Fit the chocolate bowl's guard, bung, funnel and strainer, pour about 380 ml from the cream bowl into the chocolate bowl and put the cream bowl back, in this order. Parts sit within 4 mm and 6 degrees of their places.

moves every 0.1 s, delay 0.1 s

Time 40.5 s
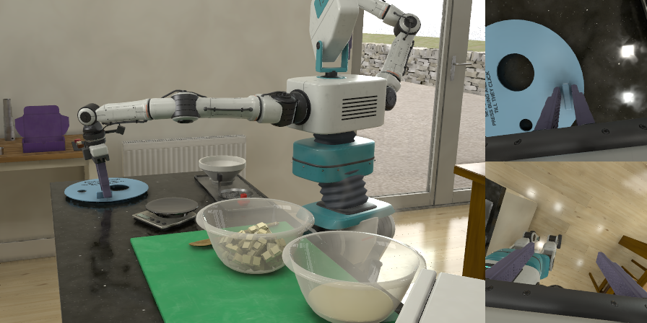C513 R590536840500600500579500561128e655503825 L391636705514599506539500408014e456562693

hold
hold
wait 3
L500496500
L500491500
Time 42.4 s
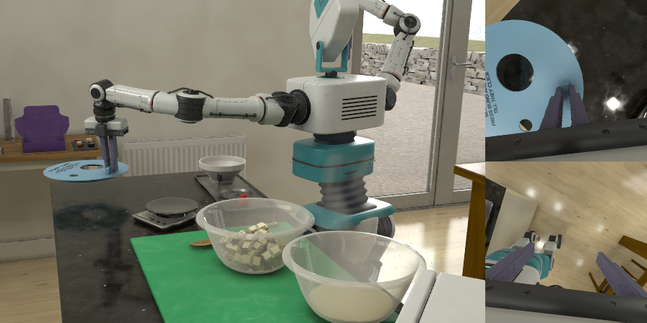C513 R590536840500600500579500561128e655503825 L394617717502599514599500487014e462560680

L503488512501470500500
L503488511500470500500
L503488511500470500500
L504488511501470500500
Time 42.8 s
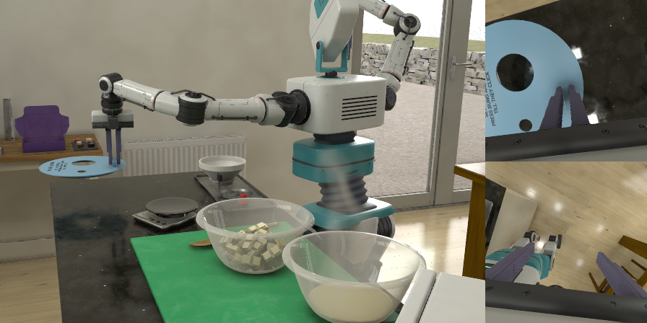C513 R590536840500600500579500561128e655503825 L395612722495599513594500533014e463561678

L504488511501470501500
L504488511500470501500
L504487510500470500500
L504488510500470500500
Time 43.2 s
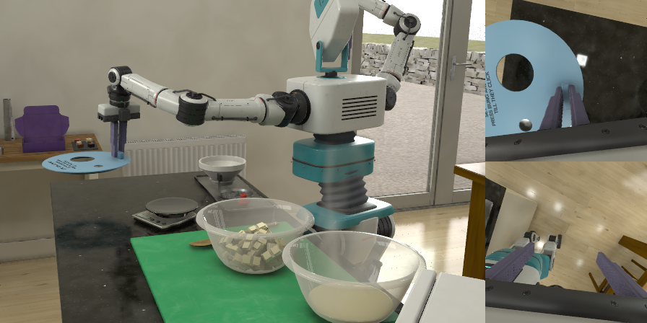C513 R590536840500600500579500561128e655503825 L397606727489599509564500577014e463560678

L505488510500470500500
L505488509500470500500e498491506
L505488509500470501500e498489506
L505487509500470501500
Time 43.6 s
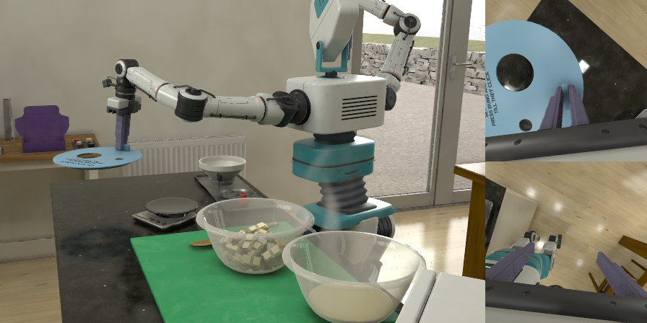C513 R590536840500600500579500561128e655503825 L399601732486599503523500597014e462557680

L506488509500470501500
L506488509499470500500
L506488509499470500500
L506487509500470500500
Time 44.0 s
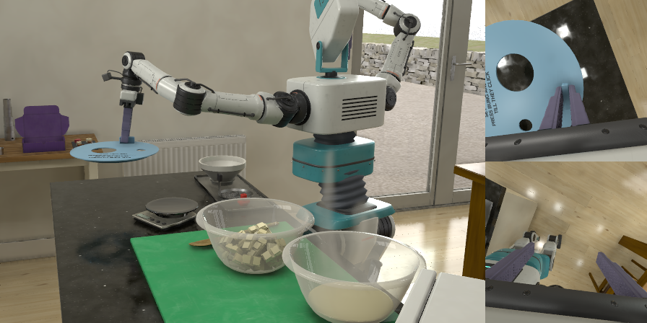C513 R590536840500600500579500561128e655503825 L402596736486599496476500597014e460553685

L506488509500470501500
L507488508499471500500
L506489507499474500500
L505491506500478500500
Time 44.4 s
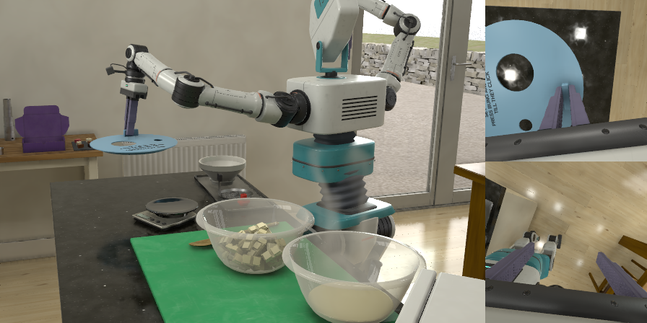C513 R590536841500600500579500561128e655503825 L404591739488599491438500578014e459548691

L504494504500484500500
L503496503499491500500
L501497502499496500500
hold
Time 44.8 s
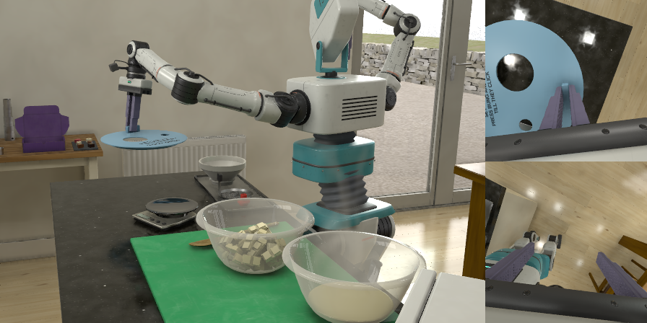C513 R590536840500600500579500561128e655503825 L405589741489599489428500570014e459547694

hold
L501500499499500499500
hold
hold
B500500505
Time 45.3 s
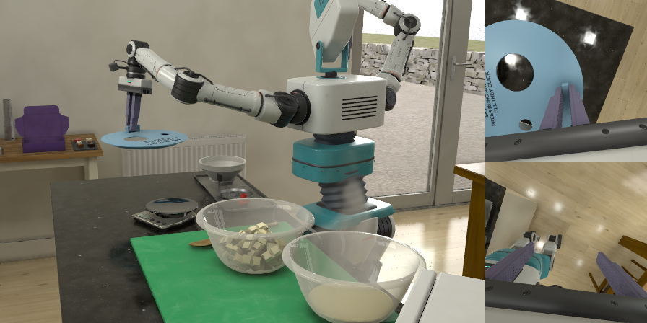C513 R590536840500600500579500561128e655503825 L405589740490599489428501569014e458547694

B500500513
B500500522
L500500499 B500500530
R499500500 L500500498500499500500 B500500539
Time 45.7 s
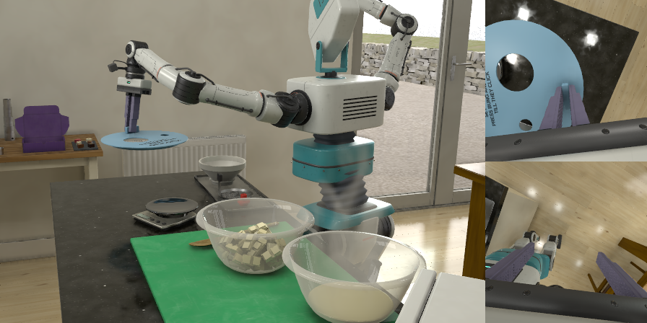C513 R584536841500600500575500566128e649503829 L406589729490599488424501565014e462547686

B500500547
L500499499 B500500554
B500500560
B500500566
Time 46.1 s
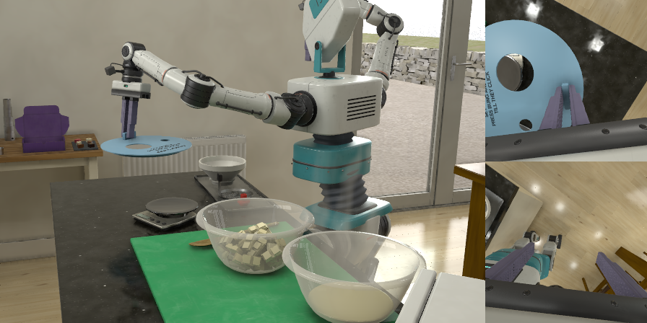C513 R567536839500600500564500577128e634503838 L411589699492599487414500551014e473547666

L501499499 B500500570
B500500574
B500500577
B500500579
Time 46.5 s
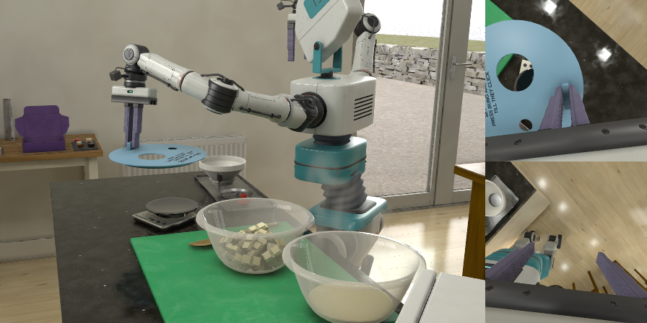C513 R546536832500600500545500590128e611503847 L425589661495599486405500530014e494547642

R500500500 B500500579
B500500579
B500500578
B500500576
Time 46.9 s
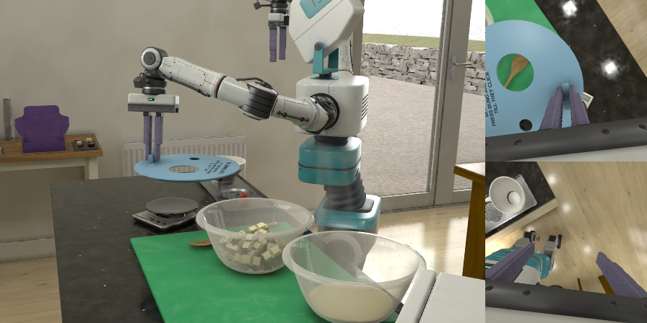C513 R525536820500600500521500598128e585503850 L450589624499599485400500506014e521547623

B500500572
B500500568
B500500562
B500500556
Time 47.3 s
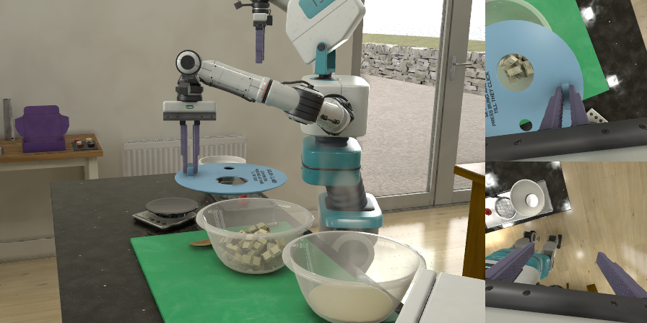C513 R511536805500600500500500600128e563503847 L479589598502599485401500484014e548547612

B500500550
L500500501 B500500543
L499500501 B500500534
R501500501 B500500525
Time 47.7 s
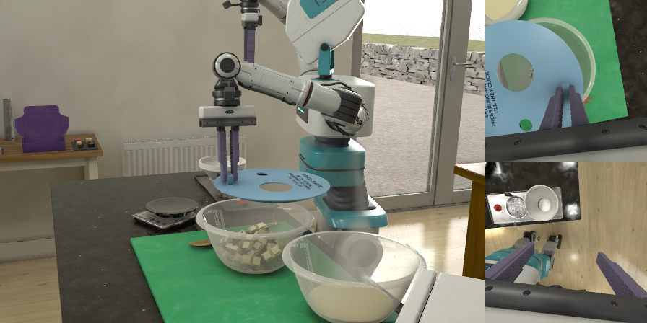C513 R503536795500600500488500599128e549503843 L497590586504599485404500472014e566547608

B500500517
L499499501 B500500508
R500500501
hold
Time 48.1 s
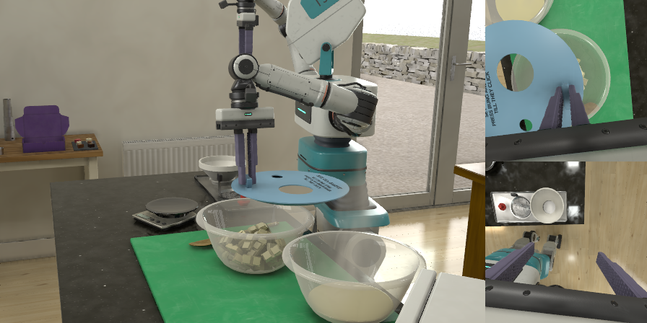C513 R502536792500600500483500599128e546503842 L504590582505599486405500468014e570547607

hold
hold
L493502498
L485506495
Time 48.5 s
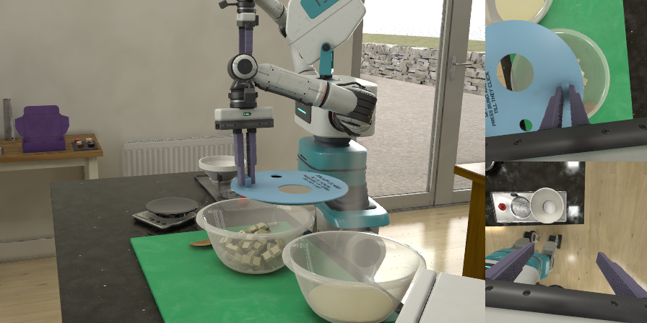C513 R502536792500600500484500599128e546503842 L503590582505599486405500468014e569547608

L474510491
L467513489500499499500
L466516490
L469517491
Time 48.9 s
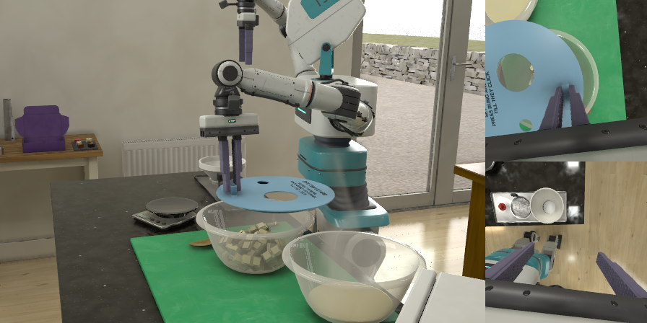C513 R501536792500600500484500599128e546503842 L491595578506599487406501467014e554545613

L480517494
L490516497
L497513499
L500510500500499500500
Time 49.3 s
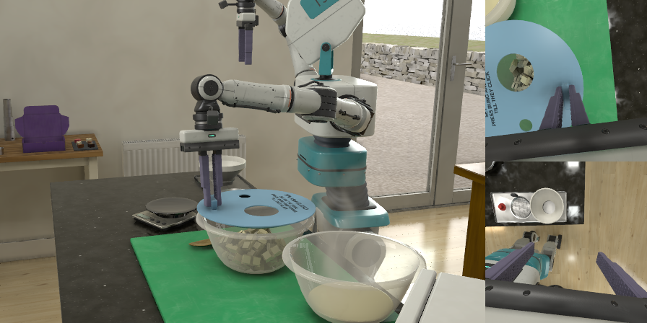C513 R501536792500600500484500599128e546503842 L484603575506599486406501467014e548548615

L501507501
L501504501
hold
hold
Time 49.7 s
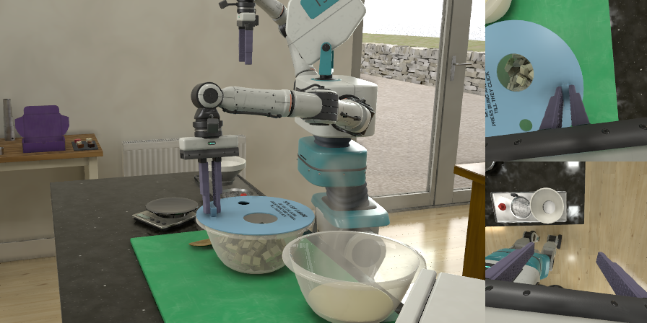C513 R501536792500600500484500599128e546503842 L484605576505599486406500466014e549549614

hold
L500500500500500500533
hold
hold
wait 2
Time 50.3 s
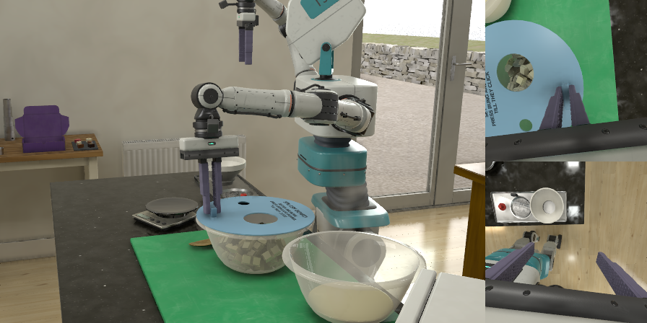C513 R502536792500600500484500599128e546503842 L484605576505599486406500466030e549549614

hold
hold
hold
L500496500
L500491500
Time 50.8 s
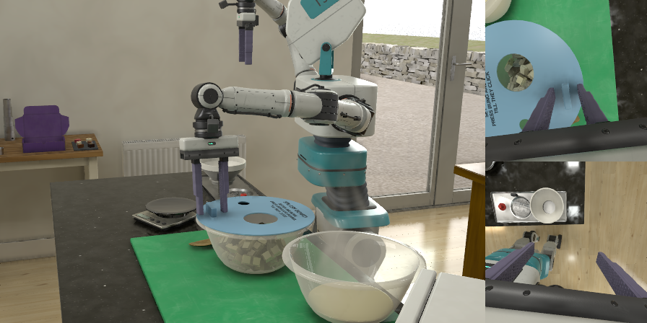C513 R502536792500600500484500599128e546503842 L484605576505599486406500466047e549548614

L501485504500501500500
L501482509500503500500
L503484519501506500500
L505489530501508500500
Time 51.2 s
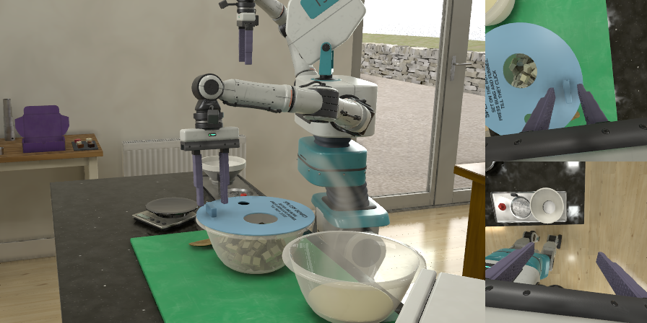C513 R501536792500600500484500599128e546503842 L484598580505599486404500471047e551546614

L507496540502511500500
L508503548502513501500e522501490
L508508551502514500500e520503492
L508510552503514500500e512503495
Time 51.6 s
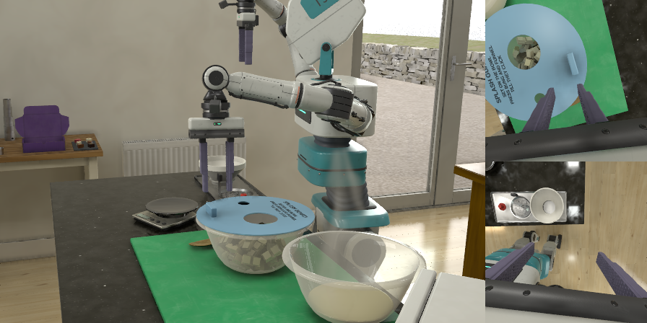C513 R502536792500600500484500599128e546503842 L487598597501599487401500487047e560546610

L508512552503514500500
L508513552503515499500
L509514552503515499500
L508514552503514499500
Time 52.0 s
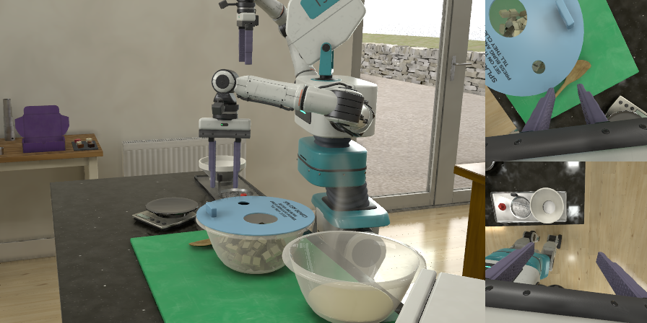C513 R502536792500600500484500599128e546503842 L490604623499599490401500512047e563548609

L508515551503514499500
L508516551503514499500e492498503
L509515551503514499500e489495505
L508514551503514499500
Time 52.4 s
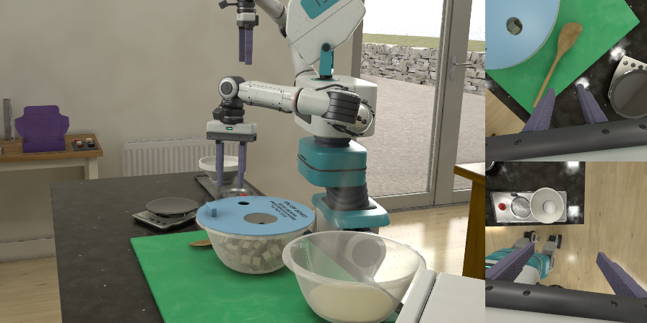C513 R502536792500600500484500599128e546503842 L494610646498600493406500533047e559547610

L508515551503514499500
L508515551503514499500
L509515551502514499500
L509515550502514499500
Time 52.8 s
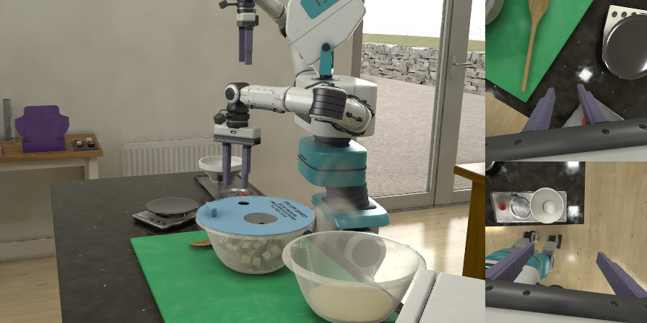C513 R501536792500600500484500599128e546503842 L497616665498600496414501551047e548546615

L508515550502514499500e472494519
L508514549502513499500
L508512544502512499500
L507511537502511499500
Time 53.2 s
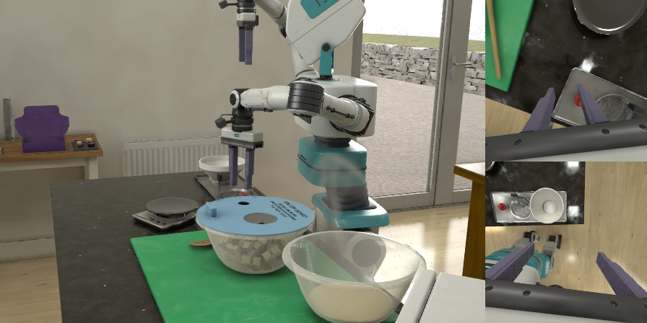C513 R501536792500600500484500599128e546503842 L501623690499600498428501569047e535544625

L505508526502507499500
L503505516501504500500
L501502507501502500500
L500500502
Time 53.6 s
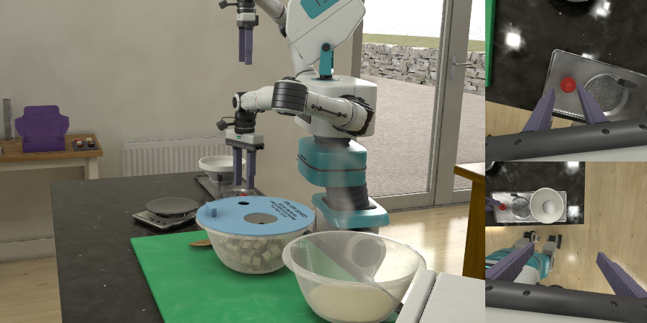C513 R501536792500600500484500599128e546503842 L502626698500600499433500575047e530545629

hold
hold
L499506500
L499513500
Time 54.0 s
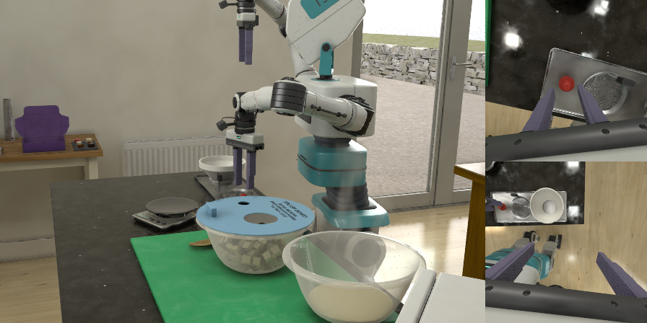C513 R502536792500600500484500599128e546503842 L502626698500600500433500575047e530545629

L499520500
L500522500
L500517500
L500510500
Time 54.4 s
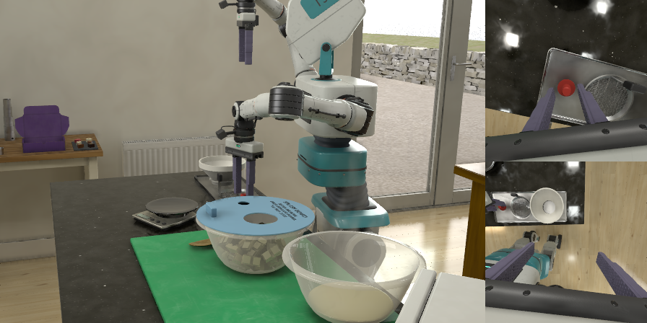C513 R501536792500600500484500599128e546503842 L502635698500600500433500575047e528550630

hold
hold
hold
L500500500500500500460
L500500500500500500460
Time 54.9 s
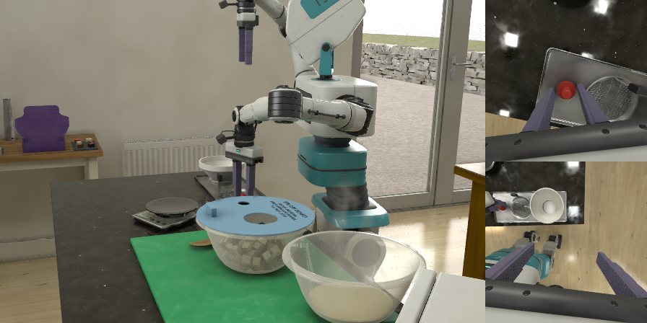C513 R502536792500600500484500599128e546503842 L502636698500600500433500575047e528550630

L500500500500500500460
hold
L500500500500500500464
hold
hold
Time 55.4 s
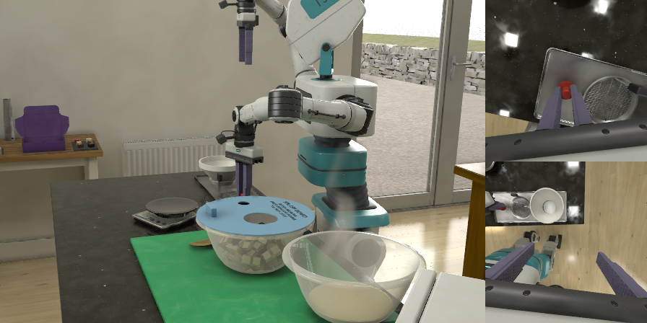C513 R502536792500600500484500599128e546503842 L502636698500600500433500575018e528550630

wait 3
L500496500
L500492499
L498486495
L497481489
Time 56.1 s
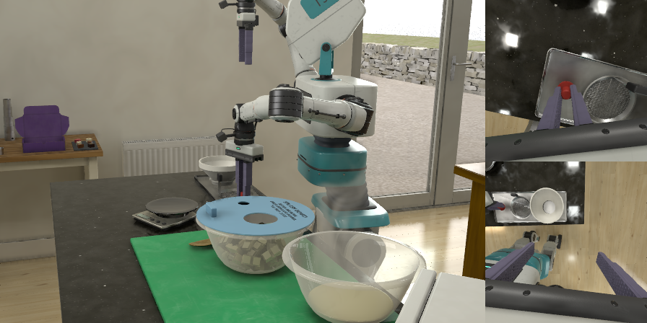C513 R501536792500600500484500599128e546503842 L501631696500600500433500575018e529549629

L495478479500501500500e518490485
L492477471500502500500e522491482
L491479463
L490481457500502500500
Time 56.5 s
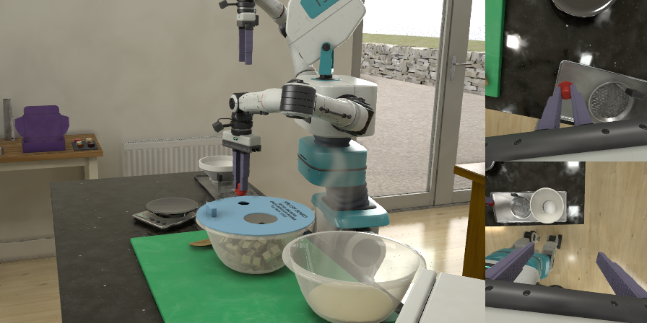C513 R502536792500600500484500599128e546503842 L498623685500600500435499576018e538546621

L491481454
L492481454499502500500
L493482454499502500500
L495482454499502500500
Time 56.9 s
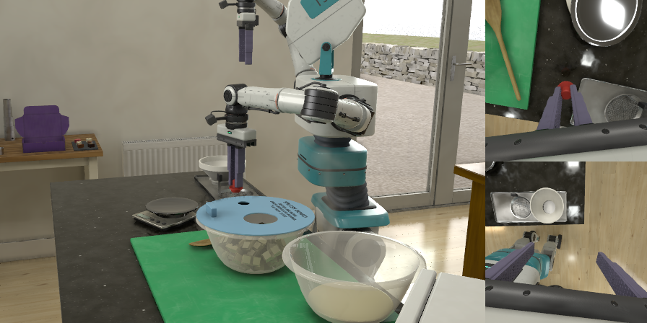C513 R502536792500600500484500599128e546503842 L495614664500600501437499578018e551548613

L496482454499502500500
L497482454499502500500e521499492
L499482454
L500482453499502500500
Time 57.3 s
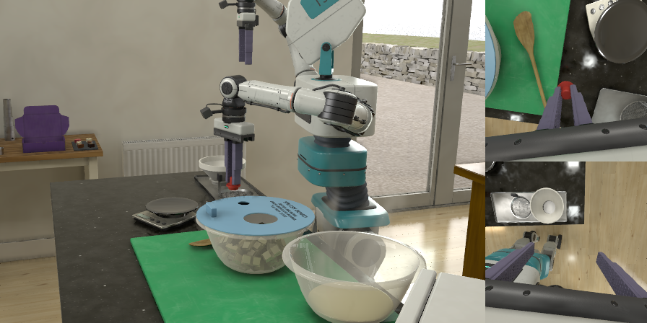C513 R501536792500600500484500599128e546503842 L494606643500600501439499579018e561549609

L502483453
L503484453499502500500
L504487453499502500500
L505491454
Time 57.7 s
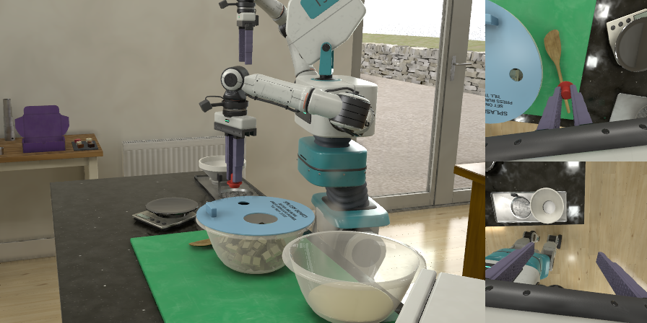C513 R502536792500600500484500599128e546503842 L496599620500600501442499581018e567551607

L505495460499501500500
L505498468499502500500
L503500478
L502501487
